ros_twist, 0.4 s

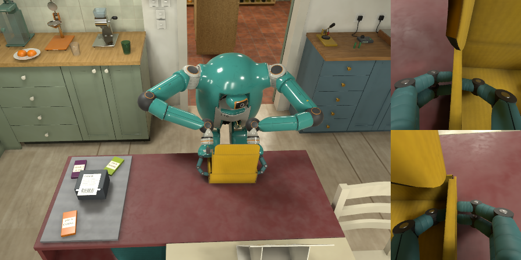R 556 -166 21, 72 1 -69, 2 -100 0, 5, tips 0 -14 129, 12 8 130, -12 7 130. L 557 47 19, 69 -2 -72, -2 -100 0, 6, tips 0 12 129, 12 -11 129, -12 -11 129. Base. Camera 1515 -277 1113, -76 4 -64, 5 100 0

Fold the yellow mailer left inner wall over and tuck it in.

right_twist: {linear: {x: 0.000, y: 0.000, z: 0.000}, angular: {x: 0.00, y: 0.00, z: 0.00}}
right_gripper: {position: 0.000}
right_thumb: {thumb_x: 0.000, thumb_y: 0.000, thumb_z: 0.000}
right_index: {index_x: 0.000, index_y: 0.000, index_z: 0.000}
right_middle: {middle_x: 0.000, middle_y: 0.000, middle_z: 0.000}
left_twist: {linear: {x: 0.001, y: -0.001, z: -0.011}, angular: {x: -0.02, y: -0.03, z: -0.02}}
left_gripper: {position: 0.002}
left_thumb: {thumb_x: 0.000, thumb_y: -0.003, thumb_z: -0.004}
left_index: {index_x: 0.000, index_y: -0.004, index_z: 0.001}
left_middle: {middle_x: 0.000, middle_y: -0.007, middle_z: 0.005}
cmd_vel: {linear: {x: 0.000, y: 0.000}, angular: {z: 0.000}}
